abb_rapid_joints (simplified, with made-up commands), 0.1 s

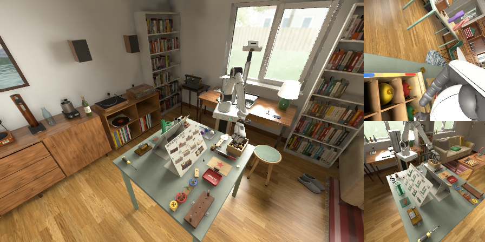R joints -30 18 125 -105 25 82, 596 204 91, 21 -33 -92, 90 43 4, 4, tips 21 49 177, 22 85 179, 9 62 103, -14 58 92, -31 57 82. Torso joints 581. Base. Camera 1767 191 1064, -76 -34 -56, -40 92 -1
MoveAbsJ [-29.9,17.9,124.6,-104.7,24.5,82.1], v10, fine, tool0;
g_MoveTo 3.9;
Set_thumb [21.1,48.5,177.0];
Set_index [22.1,85.0,178.7];
Set_middle [8.9,62.4,103.1];
Set_ring [-13.8,57.9,91.7];
Set_little [-31.0,57.0,81.8];
Set_torso [581.3];
Set_base [0.0,0.0,0.0];

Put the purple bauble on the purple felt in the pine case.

MoveAbsJ [-29.7,13.6,124.6,-94.3,24.3,74.3], v500, fine, tool0;
g_MoveTo 4.1;
Set_thumb [21.0,48.7,176.9];
Set_index [22.0,85.1,178.7];
Set_middle [8.9,62.4,105.2];
Set_ring [-13.8,56.9,93.7];
Set_little [-30.9,57.0,82.3];
Set_base [-0.1,-0.1,0.0];
